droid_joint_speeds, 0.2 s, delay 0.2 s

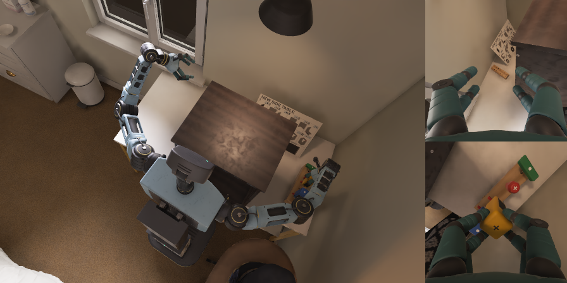R joints 88 57 -102 52 97 -77 39, 543 -510 1013, 2 -1 -100, 71 -70 2, 19, tips 19 -17 130, 19 18 130, -19 17 130, -19 -16 130. L joints 64 56 -16 89 -84 93 -131, 548 309 1351, 51 -61 -61, -85 -48 -23, 62, tips 19 39 131, 19 -39 131, -19 -39 131, -19 39 131. Torso joints 818. Base. Camera -170 -164 2448, 38 15 -91, 53 -85 8

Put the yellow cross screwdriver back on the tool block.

[-0.06, -0.02, 0.01, -0.03, 0.01, 0.05, -0.02, 0.97, 0.000, 0.000, 0.000, 0.000, 0.000, 0.000, 0.000, 0.000, 0.000, 0.000, 0.000, 0.000, 0.00, 0.00, 0.00, 0.00, 0.00, 0.00, 0.00, 0.45, 0.000, 0.000, 0.000, 0.000, 0.000, 0.000, 0.000, 0.000, 0.000, 0.000, 0.000, 0.000, 0.000, 0.000, 0.000, 0.00]
